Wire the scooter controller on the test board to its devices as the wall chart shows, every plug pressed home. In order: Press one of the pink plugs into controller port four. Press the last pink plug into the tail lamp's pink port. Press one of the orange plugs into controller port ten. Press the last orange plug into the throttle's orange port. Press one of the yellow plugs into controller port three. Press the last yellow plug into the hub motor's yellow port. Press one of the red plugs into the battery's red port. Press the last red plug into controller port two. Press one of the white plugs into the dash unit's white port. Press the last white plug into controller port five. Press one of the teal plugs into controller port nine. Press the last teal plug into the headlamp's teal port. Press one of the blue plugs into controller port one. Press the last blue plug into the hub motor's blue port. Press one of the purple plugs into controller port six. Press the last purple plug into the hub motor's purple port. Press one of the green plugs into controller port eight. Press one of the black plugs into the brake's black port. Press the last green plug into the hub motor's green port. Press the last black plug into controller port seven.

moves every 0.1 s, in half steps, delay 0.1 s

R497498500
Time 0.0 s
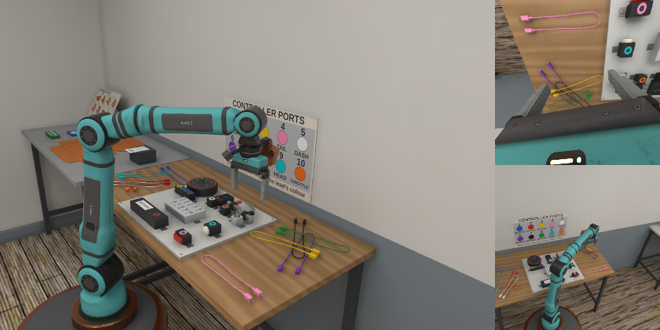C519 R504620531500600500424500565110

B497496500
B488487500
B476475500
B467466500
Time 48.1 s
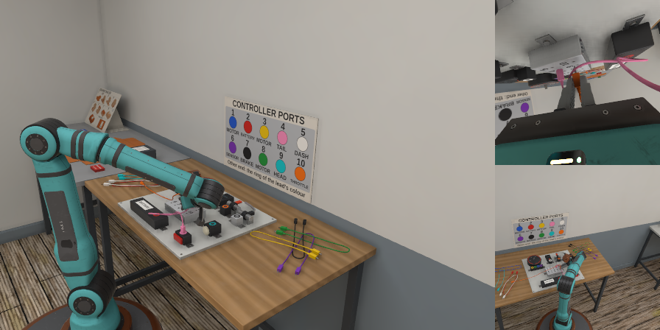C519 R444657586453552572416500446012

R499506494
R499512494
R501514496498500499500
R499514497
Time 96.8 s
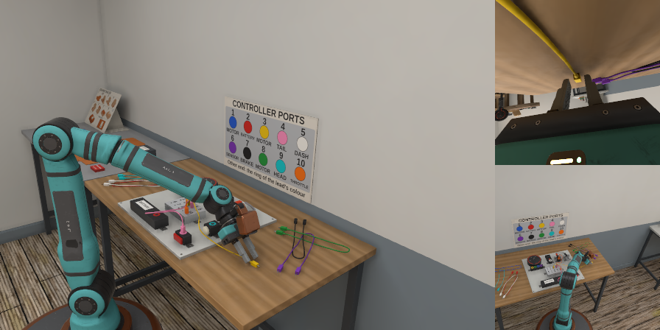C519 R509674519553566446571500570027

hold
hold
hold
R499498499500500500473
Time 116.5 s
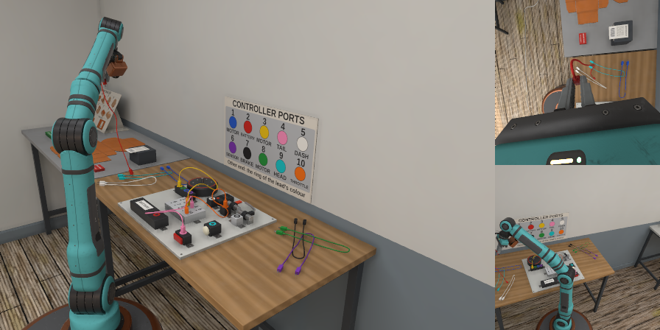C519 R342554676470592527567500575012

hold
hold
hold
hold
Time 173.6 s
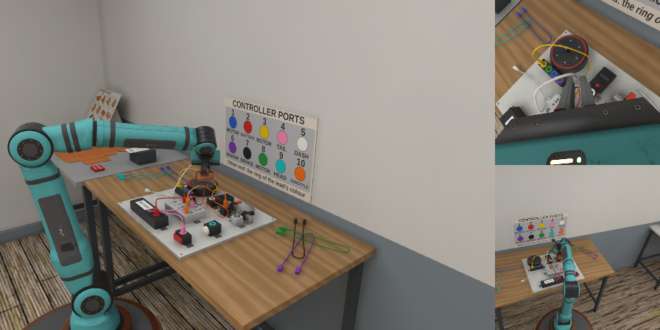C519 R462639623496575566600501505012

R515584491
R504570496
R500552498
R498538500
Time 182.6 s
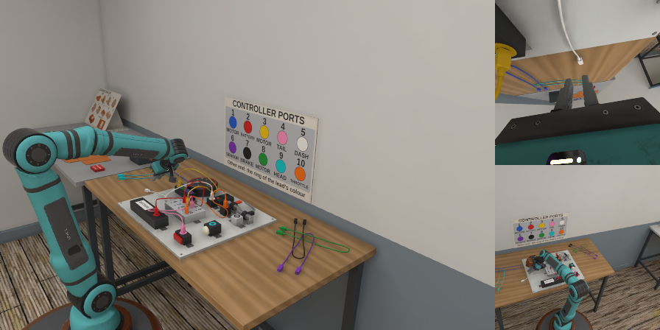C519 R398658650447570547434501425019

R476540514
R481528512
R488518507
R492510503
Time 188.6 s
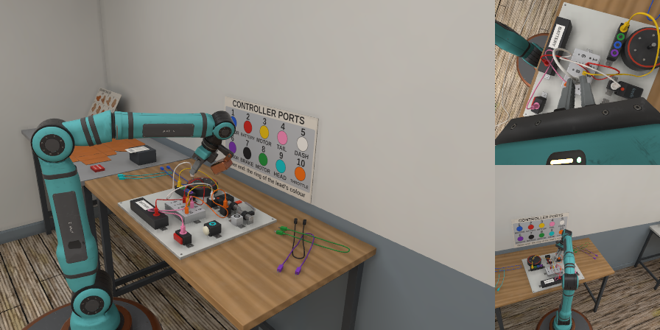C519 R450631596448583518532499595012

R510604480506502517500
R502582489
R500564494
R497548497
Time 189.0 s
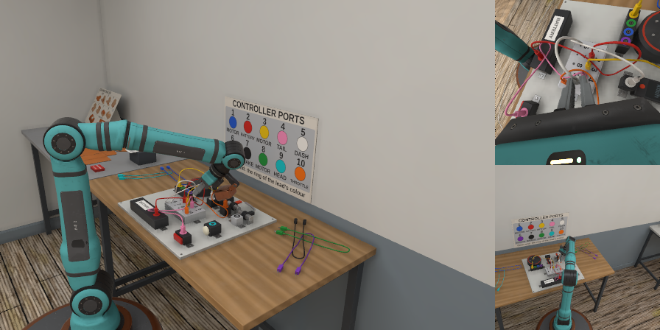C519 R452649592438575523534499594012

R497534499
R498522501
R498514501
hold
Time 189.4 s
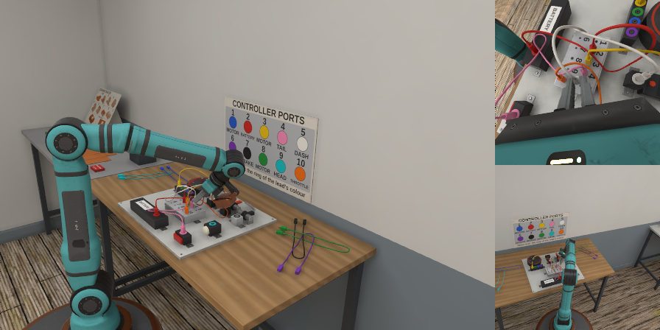C519 R452656592437575523534500594012

hold
hold
hold
R501502497
R503506497499500498500
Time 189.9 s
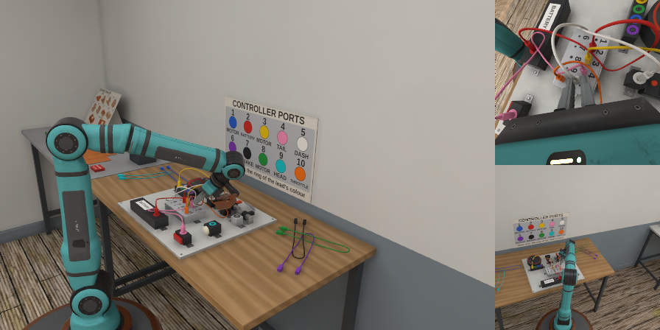C519 R452657592438575523534500594012

R505510496
R504512499
R502514499
R500512500
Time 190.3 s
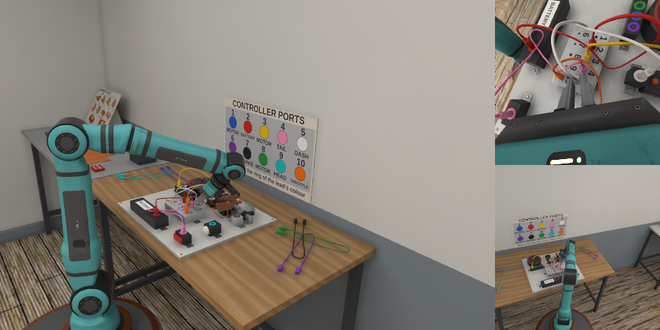C519 R453658591438575523534500594012

R497508499
hold
R496504501
hold
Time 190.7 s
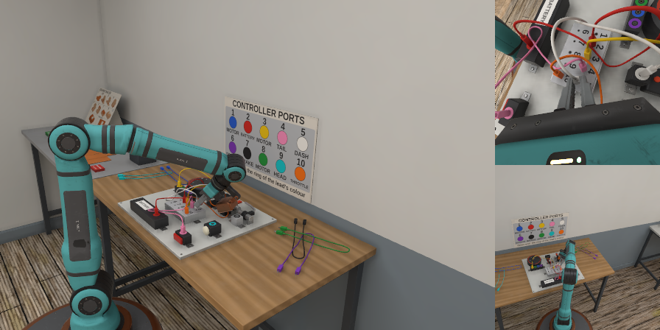C519 R453660591438575522534500594012

hold
R496506501
R496510501
R498516501
R498520501
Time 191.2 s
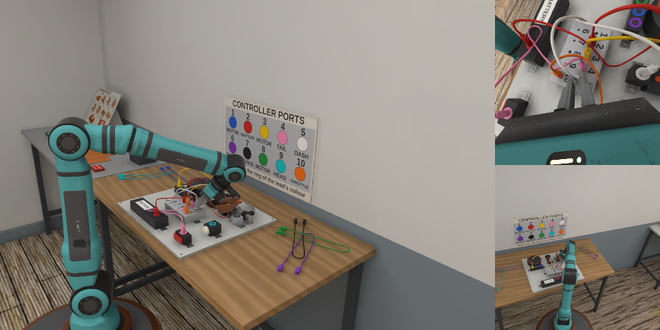C519 R453660591438575522534500594012

R497520499
R497524499
hold
hold
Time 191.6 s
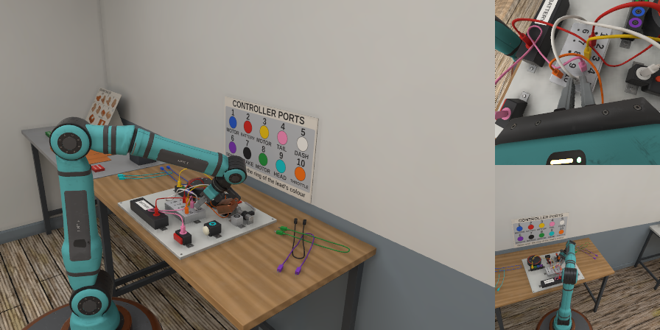C519 R453661591437574523534499594012

R498520501496500495500
R498514501
R498510501
R497506499
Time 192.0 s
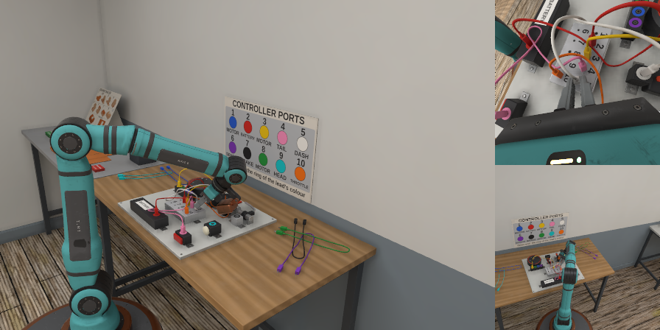C519 R453661591437574523534500594012

hold
R497506499
hold
hold
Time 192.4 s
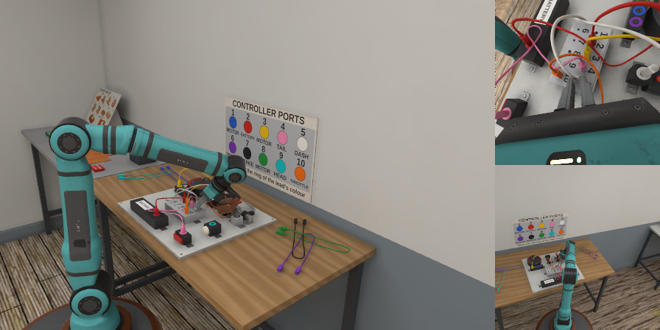C519 R453661591438575523534500594012

R497500499
R497496499
R497486499
R497478499
R497472499
R497472499
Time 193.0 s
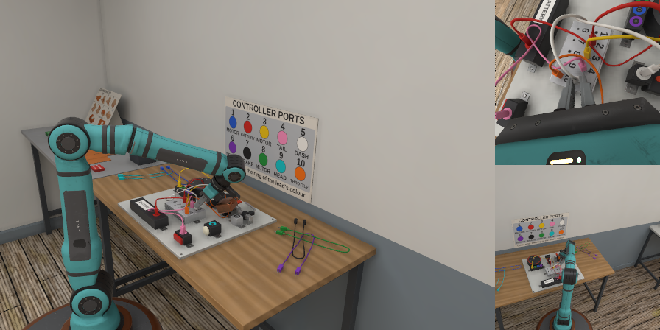C519 R453659591439576522534500594012

R497482499
hold
hold
R498496501
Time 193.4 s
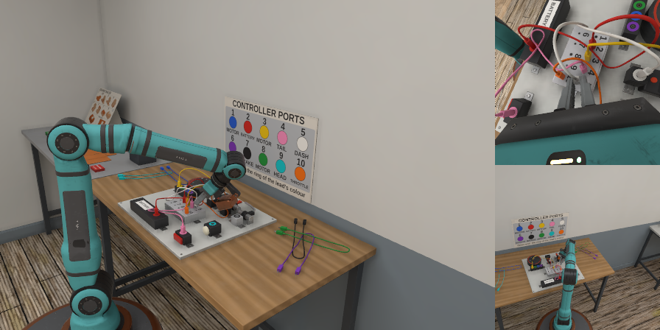C519 R453657591438576522534500594012

hold
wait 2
R496500499498500494500
R496504499496500489500
R494508500495500487500
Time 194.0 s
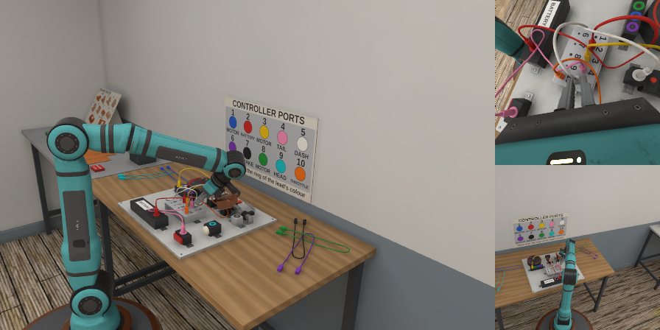C519 R453657591440577522534500594012

R496512499495500487500
R496516501
R498516501
hold
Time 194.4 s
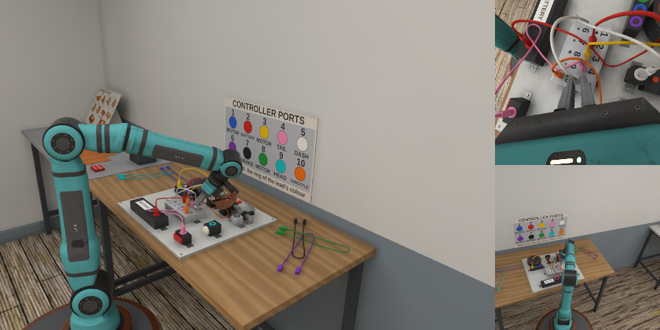C519 R453659592444580520534500594012

hold
hold
hold
R497506499
R497510499
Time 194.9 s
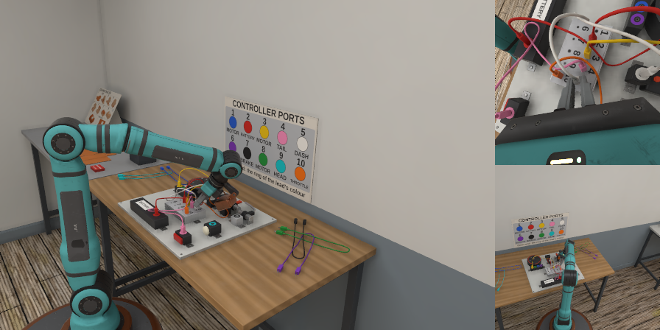C519 R453660592444580520534500594012

R497516499
R497518499
R497520499
R498520501
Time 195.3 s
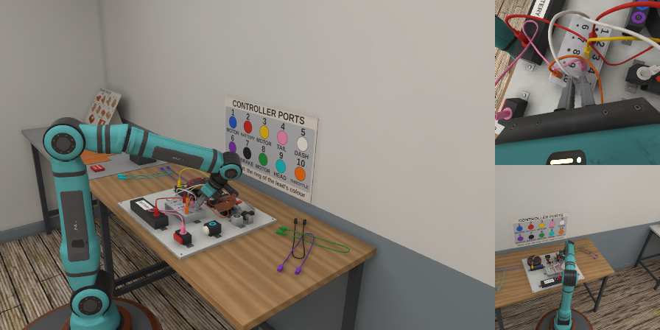C519 R453661591444580520534500594012

R498518501
hold
R497508499
R497504499
R497498499
R497496499
R497494499
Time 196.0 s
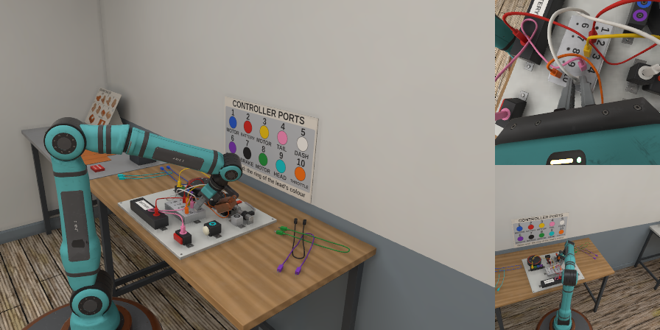C519 R453662591443580520534500594012

hold
hold
R497494499500500500510
R497494499500500500507
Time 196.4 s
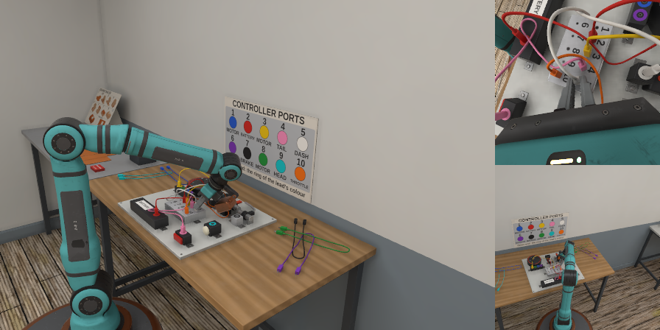C519 R453662592444581520534500594012

hold
R500498500
R500496500
R502488499
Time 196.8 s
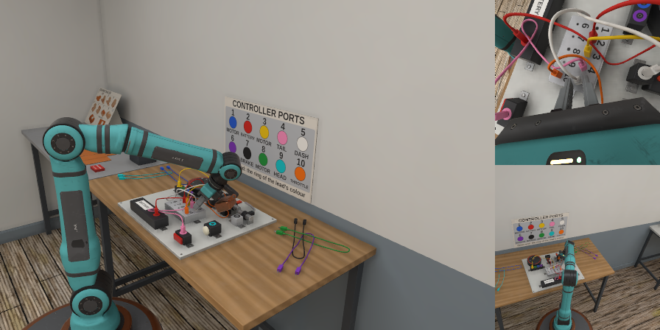C519 R453662591444581520534500594019

R503476497500498500500
R511450494499494496500
R514420493498484494500
R518384491497468486500
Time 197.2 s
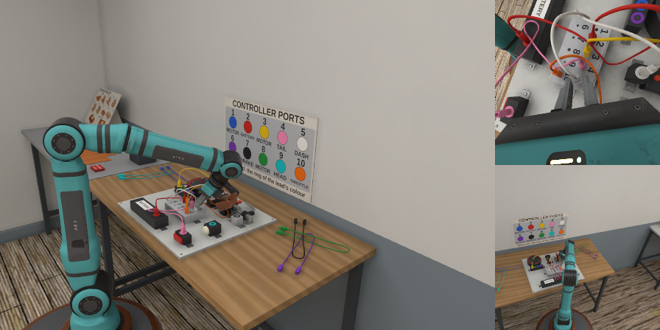C519 R454658591445581519533500595019

R515358495497450478500
R504344505497430470500
R486344521500414461500
R460366547503404457500
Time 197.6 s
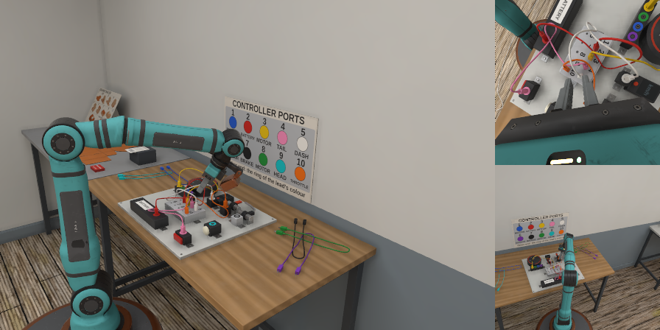C519 R457641590450586507513499599019

R435392573507398456500
R412428597513398457500
R399458615521398460500
R389480625526398463500
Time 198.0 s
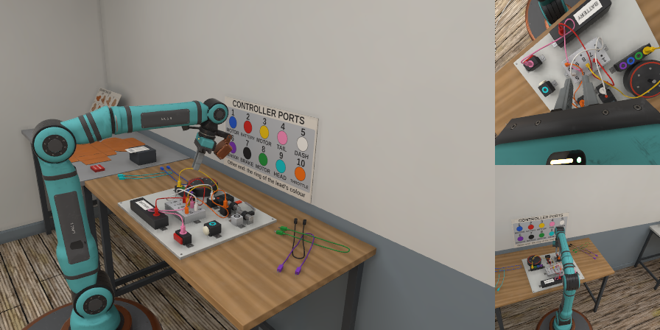C519 R448622601475596488456500590019

R383490633532396468500
R377496638537396471500
R377498640541396476500
R376502641546396481500
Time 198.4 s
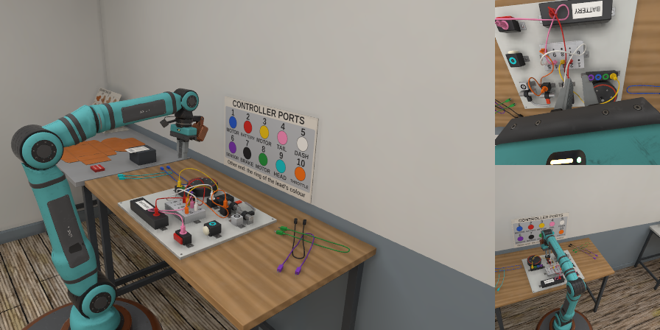C519 R433620619495600493420500560019

R376508640548394487500
R378520638550394496500
R379536633549394501500
R383560629549396508500
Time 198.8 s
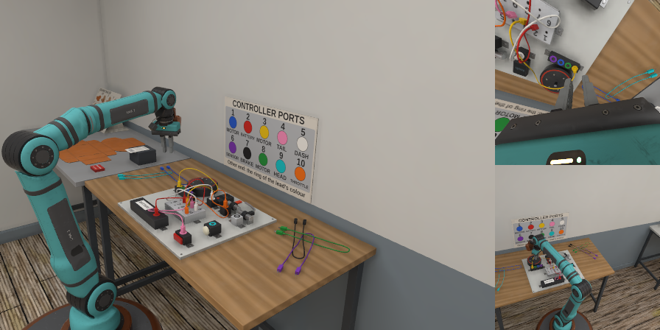C519 R415621640502599515400500509019

R386578623547396514500
R390592620545396521500
R392598616544396527500
R394602615539396533500
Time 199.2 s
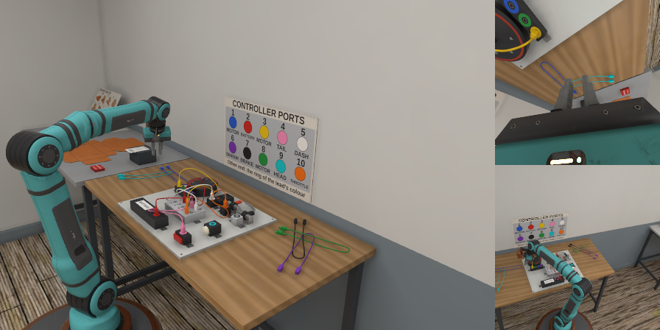C519 R398632659483593534410500456019

R393602614536396536500
R392596613530396541500
R391586615525396545500
R394572609517402546500
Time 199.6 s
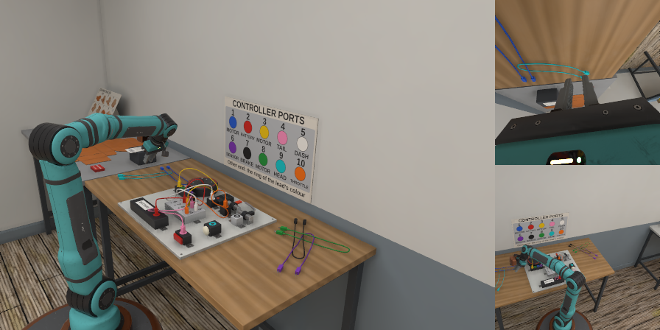C519 R382647676450581531447499415019

R399562601511408543500
R410556582507424536500
R421552561503442530500
R436548536501462520500
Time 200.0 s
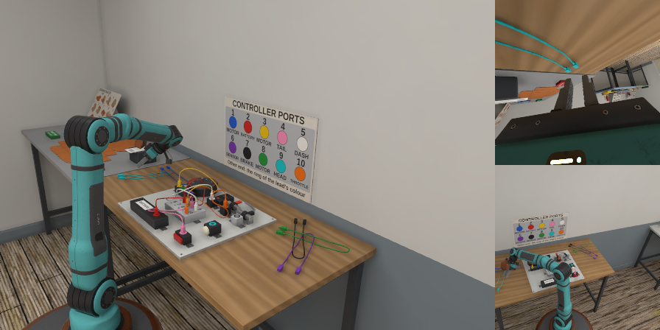C519 R367657692425566505493500400019

R448544518500478512500
R462538504
R470530497500496504500
R480520496
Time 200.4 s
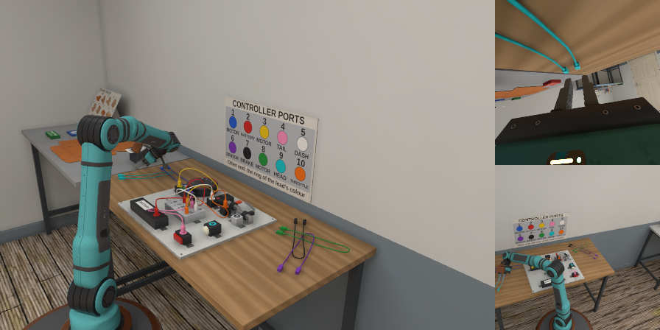C519 R358665697420560492510500400019

R486512497
hold
hold
hold
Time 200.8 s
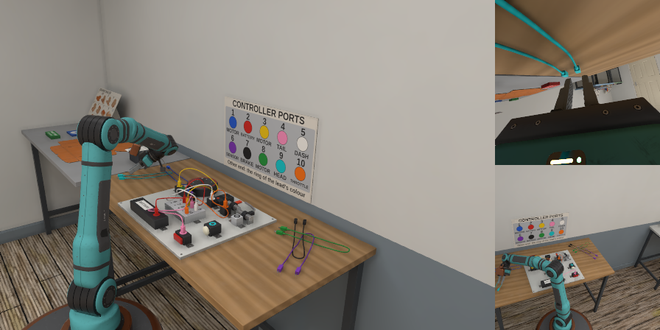C519 R355668697419559492510500401019

R500498498
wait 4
R502496496
hold
hold
hold
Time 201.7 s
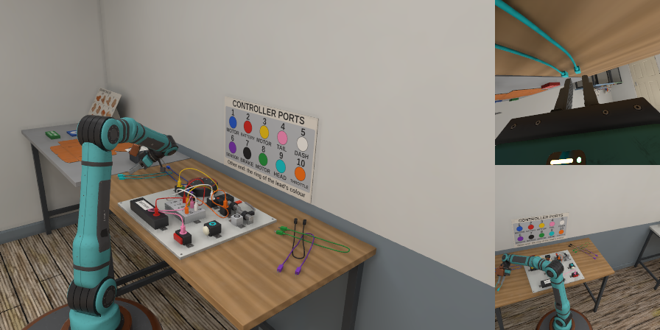C519 R355668697419559492510500401019

hold
R492504497500500500508
R483512494
R467522492500502500500
R457528491
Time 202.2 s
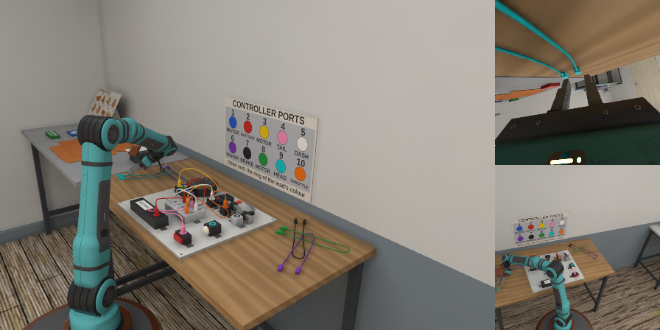C519 R354669696419559492510500401027

R454530493
R458528494
R468520495
R478512496
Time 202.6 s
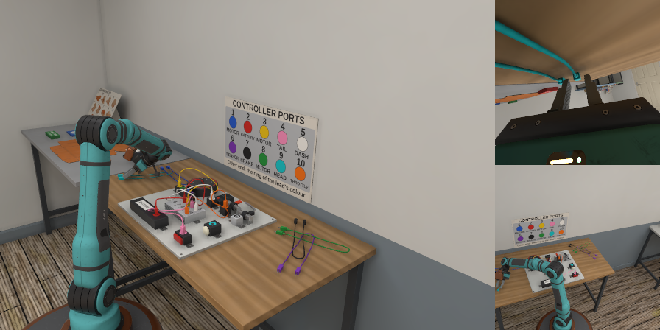C519 R347674696419559492509500400027

R486506497
hold
hold
hold
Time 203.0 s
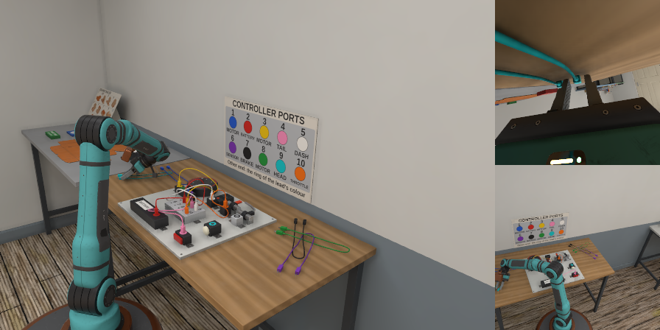C519 R345675696419559492509500400027

hold
R500498498500500500473
hold
hold
hold
